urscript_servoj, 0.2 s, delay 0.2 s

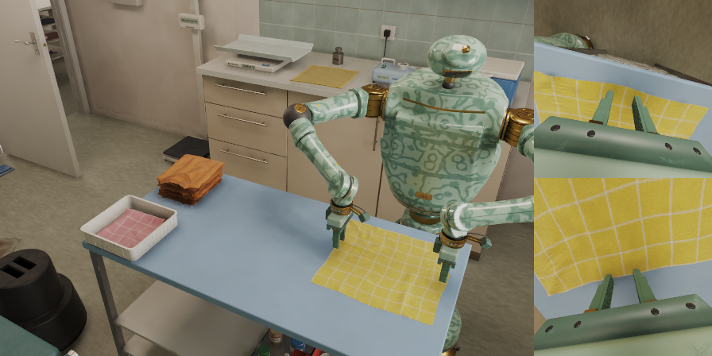R joints 103 38 -117 102 -113 77 -47, 477 -188 36, 0 1 -100, 100 -1 0, 35. L joints 89 34 -99 101 -128 93 131, 473 142 35, -1 0 -100, 100 1 -1, 34. Torso joints 300. Base. Camera 1611 196 1001, -74 -42 -52, -49 87 -2
servoj([1.8009, 0.6572, -2.0476, 1.7888, -1.9779, 1.3382, -0.8141]) # right
rq_move(174) # right
servoj([1.5548, 0.5938, -1.7199, 1.7591, -2.2383, 1.6306, 2.2885]) # left
rq_move(177) # left
set_torso([0.300])
set_base([0.000, 0.000, 0.0000])

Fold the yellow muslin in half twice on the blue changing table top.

servoj([1.7659, 0.6397, -2.0638, 1.7578, -1.9858, 1.2979, -0.7613]) # right
servoj([1.5191, 0.5842, -1.7218, 1.7270, -2.2510, 1.5944, 2.2879]) # left
set_torso([0.301])
